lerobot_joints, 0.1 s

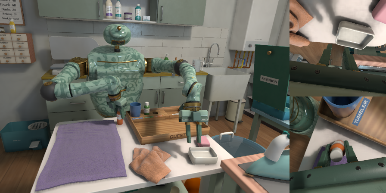R joints 90 29 -81 120 -121 102 -68, 382 -34 55, -18 23 -96, 81 59 -1, 32. L joints 113 19 -116 48 123 -63 31, 768 197 92, 43 -10 -90, 24 97 0, 31. Torso joints 210. Base. Camera 1315 -215 495, -89 31 -32, 32 95 4
{"right_j1.pos": 89.7, "right_j2.pos": 29.1, "right_j3.pos": -80.9, "right_j4.pos": 120.1, "right_j5.pos": -121.0, "right_j6.pos": 101.7, "right_j7.pos": -68.0, "right_grip.pos": 29, "left_j1.pos": 113.4, "left_j2.pos": 18.6, "left_j3.pos": -116.0, "left_j4.pos": 48.2, "left_j5.pos": 122.7, "left_j6.pos": -63.0, "left_j7.pos": 31.3, "left_grip.pos": 28, "t1.pos": 209.6, "forward.pos": 0.0, "left.pos": 0.0, "turn_left.pos": 0.0}

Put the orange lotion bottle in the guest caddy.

{"right_j1.pos": 92.9, "right_j2.pos": 28.8, "right_j3.pos": -78.7, "right_j4.pos": 120.5, "right_j5.pos": -118.2, "right_j6.pos": 104.2, "right_j7.pos": -67.8, "right_grip.pos": 21, "left_j1.pos": 113.5, "left_j2.pos": 18.7, "left_j3.pos": -116.0, "left_j4.pos": 48.4, "left_j5.pos": 122.7, "left_j6.pos": -62.9, "left_j7.pos": 31.4, "left_grip.pos": 28, "t1.pos": 209.7, "forward.pos": 0.0, "left.pos": 0.0, "turn_left.pos": 0.0}
